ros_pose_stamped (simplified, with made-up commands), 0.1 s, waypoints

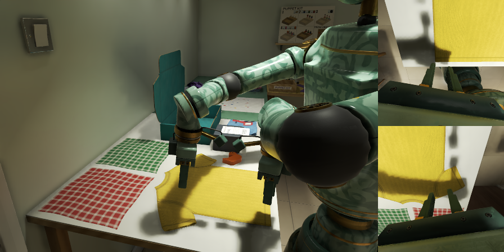R 520 58 882, 11 -1 -99, 2 100 -1, 32. L 301 108 865, -1 0 -100, -47 -88 1, 28. Base. Camera 505 646 1266, 0 -93 -37, -100 0 0
right_pose: {position: {x: 0.5203, y: 0.0584, z: 0.8821}, orientation: {x: 0.011, y: 0.999, z: -0.005, w: 0.053}}
right_gripper: {position: 0.0320}
left_pose: {position: {x: 0.3010, y: 0.1080, z: 0.8647}, orientation: {x: 0.970, y: -0.243, z: -0.005, w: 0.002}}
left_gripper: {position: 0.0280}
base: {forward: 0.0000, left: 0.0000, turn_left: 0.000}

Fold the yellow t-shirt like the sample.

right_pose: {position: {x: 0.5234, y: 0.0743, z: 0.8673}, orientation: {x: -0.068, y: 0.996, z: -0.006, w: 0.060}}
left_pose: {position: {x: 0.3018, y: 0.1071, z: 0.8543}, orientation: {x: 0.983, y: -0.184, z: -0.005, w: 0.003}}
base: {forward: -0.0004, left: -0.0005, turn_left: 0.000}
